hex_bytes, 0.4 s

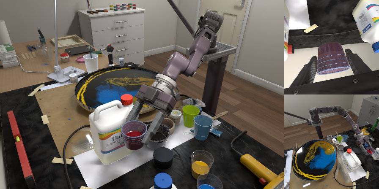R -19 416 469, -50 63 -60, 77 0 -64, 67. Camera 621, 0 51 86, 100 0 0

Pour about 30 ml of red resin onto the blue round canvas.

58D51F54E8148048116B7
